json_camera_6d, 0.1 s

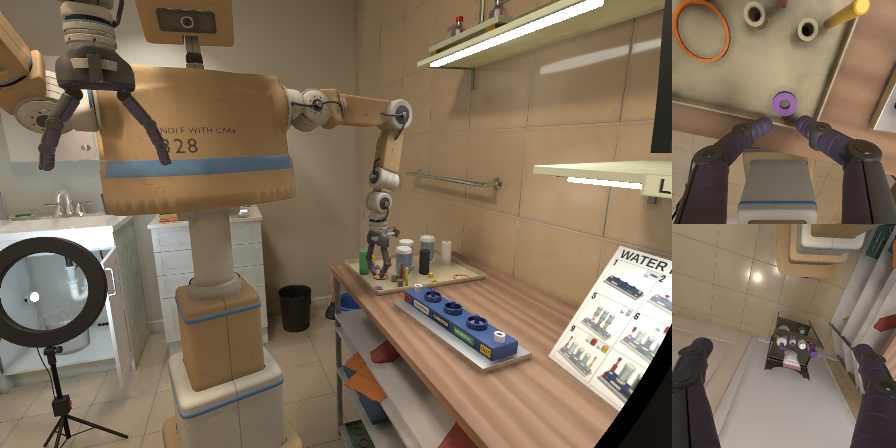R -332 -97 531, 2 98 22, 86 -13 50, 126, tips 0 -74 146, 0 74 147. L 138 160 1198, 2 98 22, 55 17 -82, 20, tips 0 19 146, 0 -18 147. Base. Camera 1286, -2 -98 -22
{"right": {"position": [-0.332, -0.097, 0.531], "rotation": [-0.516, -0.178, 0.838, 0.857, -0.130, 0.499], "gripper": 0.126, "thumb": [0.000, -0.074, 0.146], "index": [0.000, 0.074, 0.147]}, "left": {"position": [0.138, 0.160, 1.198], "rotation": [0.833, -0.136, 0.536, 0.553, 0.170, -0.816], "gripper": 0.020, "thumb": [0.000, 0.019, 0.146], "index": [0.000, -0.018, 0.147]}, "base": [0.000, 0.000, 0.000]}

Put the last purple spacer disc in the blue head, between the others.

{"right": {"position": [-0.332, -0.097, 0.531], "rotation": [-0.515, -0.177, 0.838, 0.857, -0.131, 0.499], "gripper": 0.126, "thumb": [0.000, -0.074, 0.146], "index": [0.000, 0.074, 0.147]}, "left": {"position": [0.139, 0.164, 1.199], "rotation": [0.898, -0.114, 0.425, 0.439, 0.179, -0.880], "gripper": 0.021, "thumb": [0.000, 0.018, 0.146], "index": [0.000, -0.018, 0.147]}, "base": [0.000, 0.000, 0.000]}
